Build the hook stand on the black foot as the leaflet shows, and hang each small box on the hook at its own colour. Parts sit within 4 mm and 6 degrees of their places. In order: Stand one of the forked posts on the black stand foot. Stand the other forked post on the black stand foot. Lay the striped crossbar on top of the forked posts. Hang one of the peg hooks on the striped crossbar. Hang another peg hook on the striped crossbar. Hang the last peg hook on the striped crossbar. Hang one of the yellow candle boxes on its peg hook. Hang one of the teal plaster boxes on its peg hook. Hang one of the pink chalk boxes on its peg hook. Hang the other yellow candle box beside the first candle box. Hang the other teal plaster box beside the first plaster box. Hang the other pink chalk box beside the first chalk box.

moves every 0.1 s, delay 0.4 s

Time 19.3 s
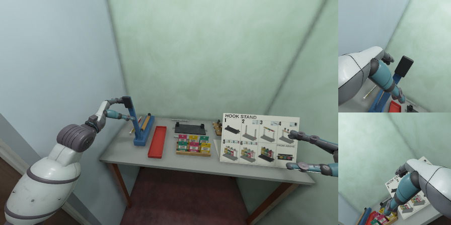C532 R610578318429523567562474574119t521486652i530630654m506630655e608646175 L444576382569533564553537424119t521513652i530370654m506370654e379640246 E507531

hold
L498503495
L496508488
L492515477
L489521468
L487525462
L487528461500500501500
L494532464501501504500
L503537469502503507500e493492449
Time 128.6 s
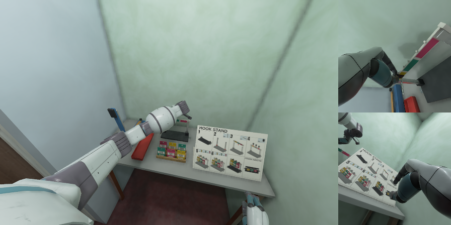C532 R590654308534550580520414546015t521533653i523583654m508554593e561649137 L499639453445582518488514402000t522456652i525428655m509444579e438607345 E523532

hold
Lt501496499i501505498
Lt500501500i500501500
Li500499500
hold
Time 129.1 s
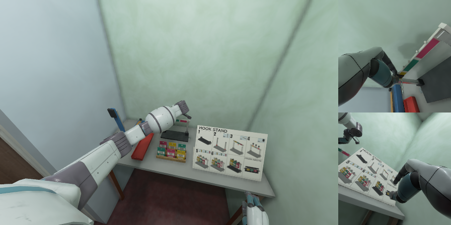C532 R590654308534550579520414546015t521533653i523583654m508554593e560649137 L499639453445582518488514402000t522456652i525428655m509444579e437608345 E523532

Lt500501500i500499500
Li500499500
Lt500505500i499495500m500500501
Lt500509500i498491499m500499504
Lt500511501i498489500m500501508
Lm500504507
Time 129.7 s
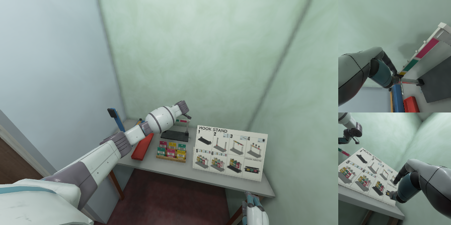C532 R590654308534550579520414546015t521533653i523583654m508554593e560649137 L499639453445582518488514402003t522458653i525426655m509444579e437608345 E523532

Lm500501507
Lm500500506
hold
hold
Lm500500501
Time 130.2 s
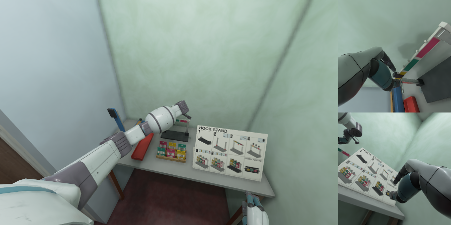C532 R590654308534550579520414546015t521533653i523583654m508554593e560649137 L499639453445582518488514402019t522469653i523415655m509447587e437608345 E523532

hold
L500497500
L500493500
L501483499
L502473497500501500500
L509472490500506499500
L520484481499512499500
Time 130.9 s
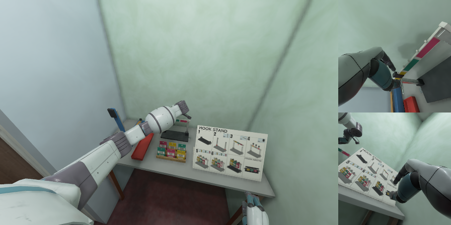C532 R590654308534550579520414546015t521533653i523583654m508554593e560649137 L499639453445582518488514402020t522470654i523414655m509446592e437607345 E523532

L528496478499517499500e488503496
L530499483499519499500e490501497
L530499490499519498500e493500498
L530502492498519498500
L529502493498519498500
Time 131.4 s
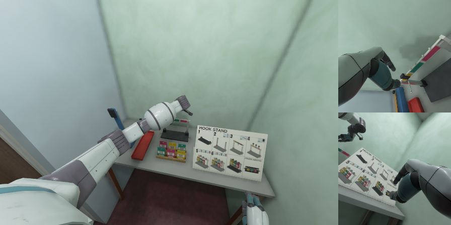C532 R590654308534550580520414546015t521533653i523583654m508554593e560649137 L504628449448582523479514403020t522470654i523414655m509446592e434606345 E523532

L529500494498519498500
L528501495498519498500
L528502495499520498500
L528502496499520498500
L529501496498520498500
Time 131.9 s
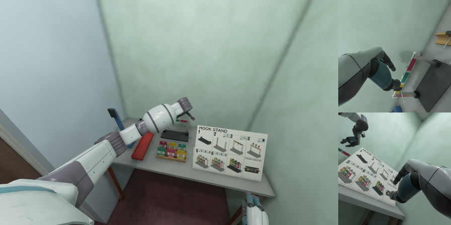C532 R590654308534550579520414546015t521533653i523583654m508554593e560649137 L520628443460584537447512416020t522470654i523414655m509446592e431606344 E523532

L529500496498519497500
L529501495498519497500e502492505
L529502496499520498500
L528502497499520498500
L528505496498520498500
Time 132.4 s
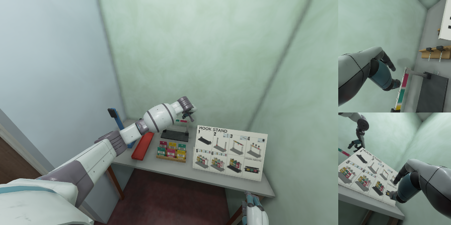C532 R590654308534550579520414546015t521533653i523583654m508554593e560649137 L537629441477586546421511440020t522470654i523414655m509446592e432605345 E523532

L528508497498519498500
L529515497498519498500
L529523498498520498500
L526532499498518498500
L522544499498516499500
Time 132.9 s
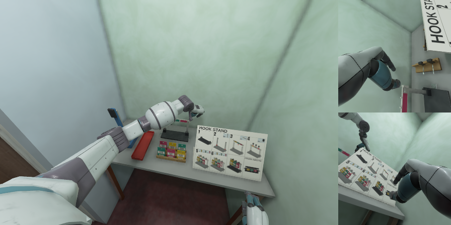C532 R590654308534550579520414546015t521533653i523583654m508554593e560649137 L553630438497587549405512471020t522470654i523414655m509446592e435601348 E523532

L518550499499513500500
L516549500499511499500
L515538501499508499500
L513526501
L510513500
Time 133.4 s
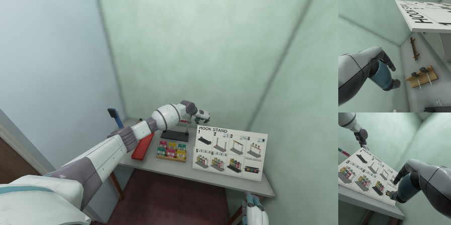C532 R590654308534550579520414546015t521533653i523583654m508554593e560649137 L568645437514589543401514503020t522470654i523414655m509446592e446602348 E523532

hold
L501502500
hold
hold
hold
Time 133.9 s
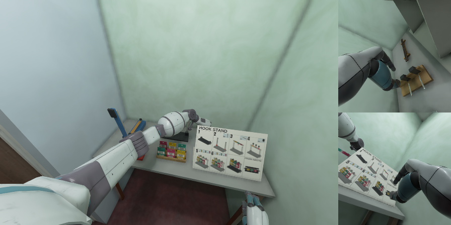C532 R590654308534550579520414546015t521533653i523583654m508554593e560649137 L575662436520589540402515515020t522470654i523414655m509446592e459607345 E523532

L499507500500500501500t500497500i500503500
L498514501t500494500i501506500
L498518501500499501500t500494500i501506500
L499516501t500494500i501506500
L500511500t499495500i500506500
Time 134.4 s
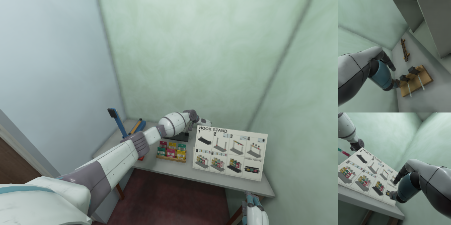C532 R590654308534550579520414546015t521533653i523583654m508554593e560649137 L576663437519589540402515515020t522470654i523414655m509446592e460607345 E523532

L500507500t499495500i500506500
Lt500495500i501506500
Lt500494500i501506500
Lt500494500i501506500
Lt500498499i500503499
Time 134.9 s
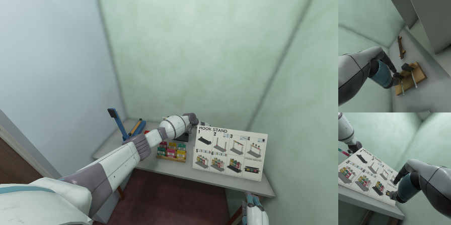C532 R590654308534550579520414546015t521533653i523583654m508554593e560649137 L575671437518590540402514514008t522462654i524422655m509446592e462609344 E523532

Lt501495498i501506498m500500499
Lt501491497i501509497m500501496
L500499500t501490497i501510497
L500491500t501489497i502511497m500500496
L499480501m500500496
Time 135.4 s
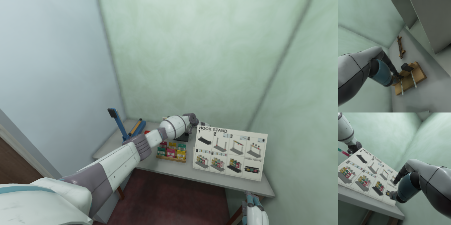C532 R590654308534550579520414546015t521533653i523583654m508554593e560649137 L575671437518590541402513514000t521458654i524428656m509446592e462610344 E523532

L495467506m500500496e490484510
L491460512m500500496
L485457521
L479460527m500500496
L476460531499499500500
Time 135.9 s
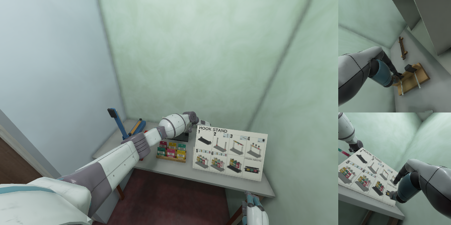C532 R590654308534550580520414546015t521533653i523583654m508554593e560649137 L575667437518590541402513514000t521457653i525429655m509446587e461608344 E523532

L476459530499496500500
L474461524499490500500m500499498
L473464518498485499500
L476471511498482499500e472489505
L480479505498481499500e472492503
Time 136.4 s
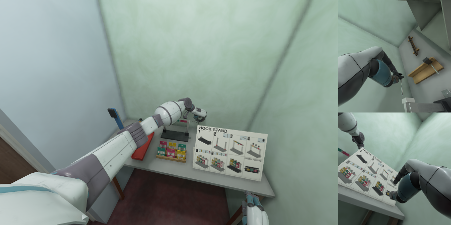C532 R590654308534550580520414546015t521533653i523583654m508554593e560649137 L565643450518590540402514512000t521457653i525429655m509446581e457597351 E523532

L483485500498481499500
L485487498498481498500
L486489497498481498500
L486490497497481499500
L486490497497481499500
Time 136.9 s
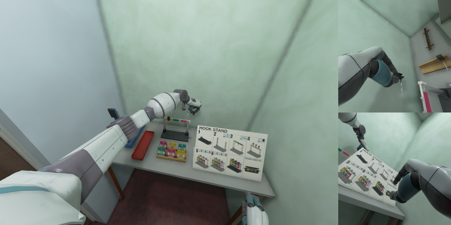C532 R590654308534550580520414546015t521533653i523583654m508554593e561649137 L552628457506591541403515482000t521457653i525429655m509445579e446590354 E523532

L486490497498480499500
L485491496498480499500
L485492497498481499500t502490497m500499499
L485493497497481499500
L485495497497481499500
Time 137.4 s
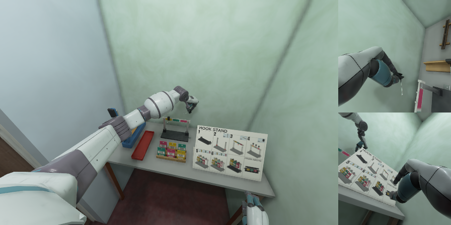C532 R590654308534550580520414546015t521533653i523583654m508554593e560649137 L544622456495593537416516449000t521457653i525429655m509445579e437590353 E523532

L485496497498480499500
L485499497498480499500
L485502497498481499500e502501500
L484506498499481499500e502502499
L483509498499480499500e503505498
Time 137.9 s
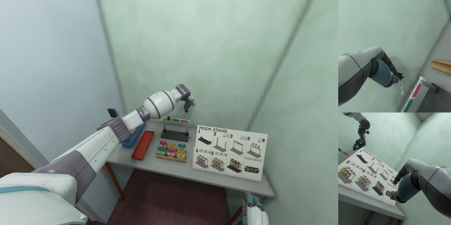C532 R590654308534550580520414546015t521533653i523583654m508554593e560649137 L535618454486595529440515422000t521457653i525429655m509444578e435591352 E523532

L483512497499481498500
L479517495499484499500
L475519494499488499500
L477518494499493500500
L483514496
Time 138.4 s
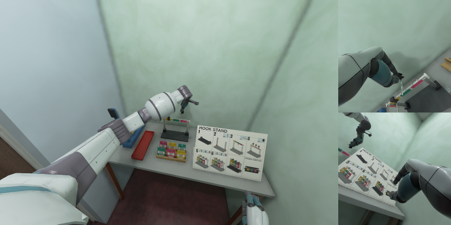C532 R590654308534550579520414546015t521533653i523583654m508554593e560649137 L526620452481596521473516405000t521457653i525429655m509444578e436593352 E523532

L491507498
L497503499
hold
hold
hold
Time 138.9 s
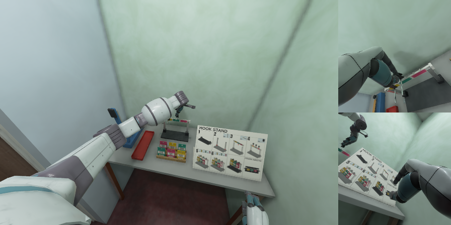C532 R590654308534550580520414546015t521533653i523583654m508554593e561649137 L515628449479596517488515402000t521457653i525429655m509444578e431598349 E523532

hold
L499505500501499500500
L499509499502498501500t503490497
L500511499
L500508500501499500500
L500505502
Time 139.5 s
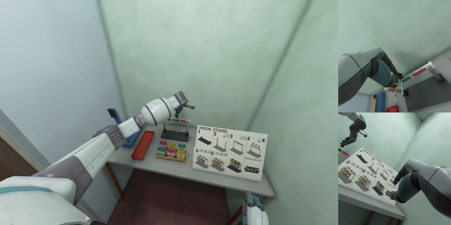C532 R590654308534550579520414546015t521533653i523583654m508554593e560649137 L515629449479596517488515402000t521457653i525429655m509444578e430599348 E523532

L500503502
L501501502
L501502502
L501503501
L500504500
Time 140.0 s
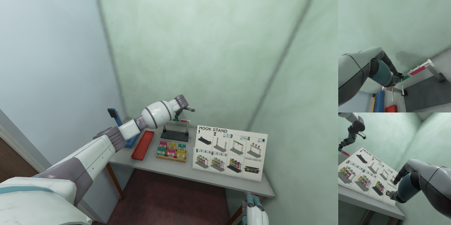C532 R590654308534550579520414546015t521533653i523583654m508554593e560649137 L514633449478596519490517402000t522457653i525429655m509444578e430601347 E523532

L500506500
L499508500
L499508499e498500499
L499507499
L499504500500500501500
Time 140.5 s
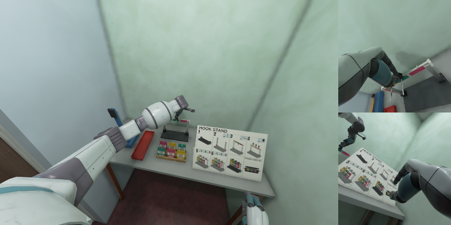C532 R590654308534550579520414546015t521533653i523583654m508554593e560649137 L515635450478596519490517402000t522457653i525429655m509444578e431601347 E523532

L498504500500500503500
L500502500502500508500
L503502500503500512500
L505503499503500513500
L504503499502499511500
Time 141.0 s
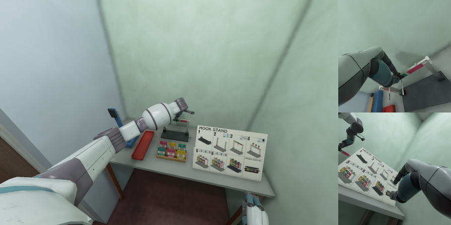C532 R590654308534550579520414546015t521533653i523583654m508554593e560649138 L514638450477595519489516402000t522457653i525429655m509444578e430602347 E523532

L503502500
L501501500
hold
hold
hold
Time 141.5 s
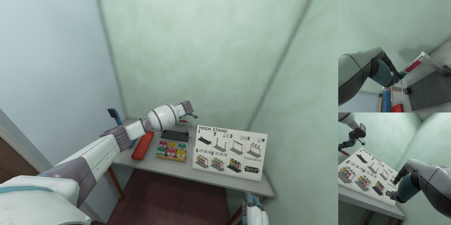C532 R590654308534550579520414546015t521533653i523583654m508554593e560649138 L515639450459589522487518403000t522457653i525429655m509444578e436601348 E523532

hold
Lt501495499i501505498
Lt501500500i500501500
Lt500501500i500499500
hold
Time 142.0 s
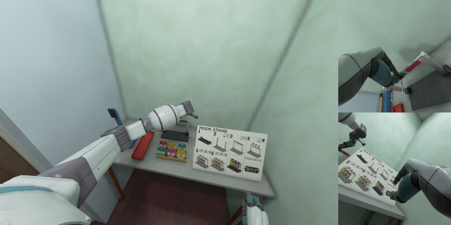C532 R590654308534550579520414546015t521533653i523583654m508554593e560649138 L515639450459589522487518403000t522457653i525429655m509444578e437601349 E523532

Lt500501500i500499500
Lt500501500
Lt500505500i499495500m500500501
Lt500508500i499491499m500501507
Lt500510500i498489499m500502509
Lt500509500i499491500m500501509
Lt500505500i499495500m500500506
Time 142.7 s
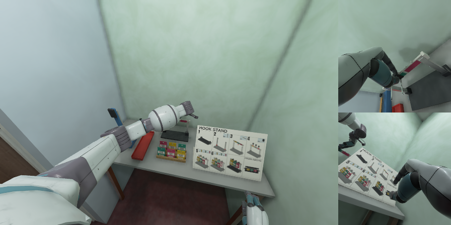C532 R590654308534550579520414546015t521533653i523583654m508554593e560649138 L515639450459589522487518403003t522459653i525427656m509444578e437601348 E523532

Lt500501500m500500505
hold
Lm500500502
hold
hold
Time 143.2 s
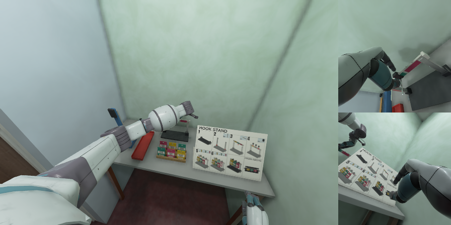C532 R590654308534550579520414546015t521533653i523583654m508554593e560649138 L515639450459589522487518403020t521471653i523414655m509446589e437601348 E523532

L500497500
L500492500
L501483499500501500500
L503473498500502500500e497488506
L510473495500506499500
L522485490499513498500
L530498485498518498500
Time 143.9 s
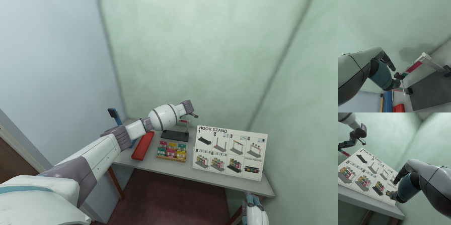C532 R590654308534550579520414546015t521533653i523583654m508554593e560649137 L515637450459589522486518403020t522470653i523414655m509446592e437600349 E523532

L532501485498519497500
L532500486499519496500
L531501486499519496500e494500499
L529503486498520497500
L528503487498520497500
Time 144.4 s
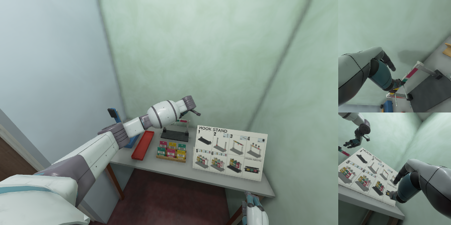C532 R590654308534550579520414546015t521533653i523583654m508554593e560649137 L525629445466590529467517407020t522470653i523414655m509446592e435597350 E523532

L526505488497520496500
L523507489497520496500
L519509491497519497500
L517511492497519497500
L516512493497520497500
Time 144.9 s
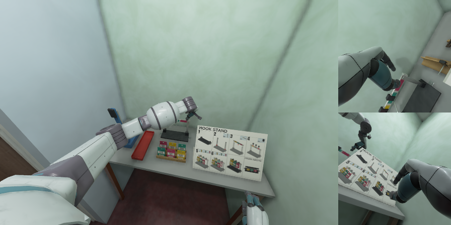C532 R590654308534550579520414546015t521533653i523583654m508554593e560649137 L542630438483592535437517424020t522470653i523414655m509446592e433598349 E523532

L516512493497520498500
L516513493497519498500
L517515493496520498500
L517518493496520498500
L518521494496519498500
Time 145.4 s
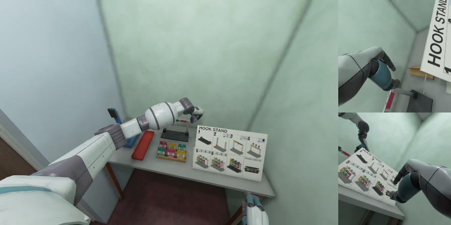C532 R590654308534550579520414546015t521533653i523583654m508554593e560649137 L553635433499594534415517450020t522470653i523414655m509446592e431598349 E523532

L518525493496519499500
L519527493496520499500
L520529493497519499500
L520532493497518500500
L516530493498513500500e533506498
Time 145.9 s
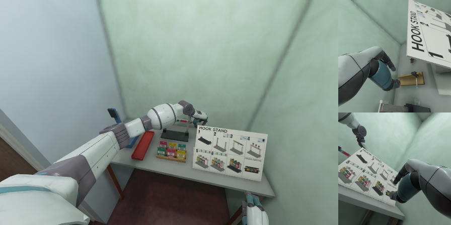C532 R590654308534550579520414546015t521533653i523583654m508554593e560649137 L562645429512596526403516482020t522470653i523414655m509446592e436597350 E523532

L510522496499507500500
L504514499
L501508499
hold
L500500500
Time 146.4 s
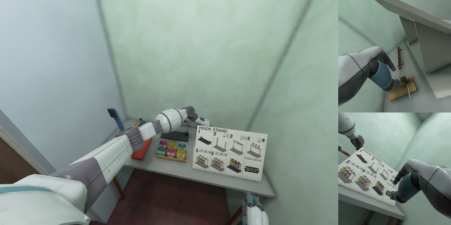C532 R590654308534550579520414546015t521533653i523583654m508554593e560649137 L572660425519597516402517511020t522470653i523414655m509446592e453602348 E523532

hold
hold
hold
hold
L499507500499500501500t500496500i500504500
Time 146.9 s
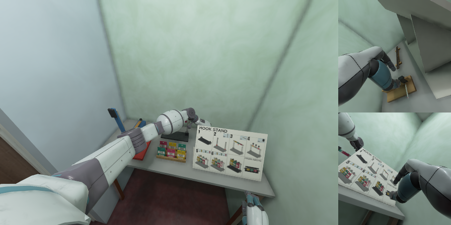C532 R590654308534550579520414546015t521533653i523583654m508554593e560649138 L573663425519597516402517512020t522470653i523414655m509446592e456603348 E523532

L498514500t500494500i500506500
L498517499
L499515500t500495500i501506500
L500511500t500495500i501506500
L501507499t500495500i501506500
Lt500495500i501506500
